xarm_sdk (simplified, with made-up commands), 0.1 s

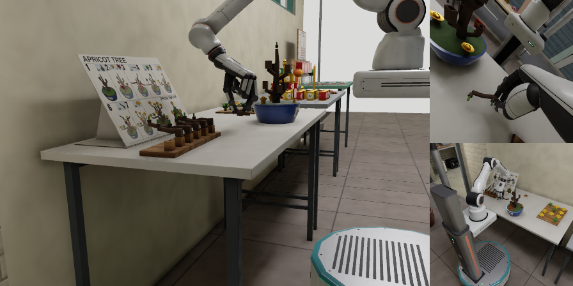R 561 148 815, 2 5 -100, -98 -19 -3, 9, tips 22 51 176, 34 81 178, 9 81 178, -14 61 80, -31 59 72. Base. Camera 128 1374 945, 39 -90 -19, -92 -39 -2
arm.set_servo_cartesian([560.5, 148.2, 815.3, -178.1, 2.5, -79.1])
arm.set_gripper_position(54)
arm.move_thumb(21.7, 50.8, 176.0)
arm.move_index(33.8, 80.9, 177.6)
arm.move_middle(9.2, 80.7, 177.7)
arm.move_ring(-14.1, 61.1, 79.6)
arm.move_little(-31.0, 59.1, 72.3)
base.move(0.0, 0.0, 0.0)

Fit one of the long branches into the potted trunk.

arm.set_servo_cartesian([583.8, 128.0, 844.3, -171.6, 8.6, -77.7])
arm.set_gripper_position(0)
arm.move_thumb(22.4, 57.6, 173.8)
arm.move_index(33.2, 77.5, 176.5)
arm.move_middle(8.9, 77.7, 176.7)
arm.move_ring(-14.3, 61.5, 79.3)
arm.move_little(-30.4, 59.1, 72.3)
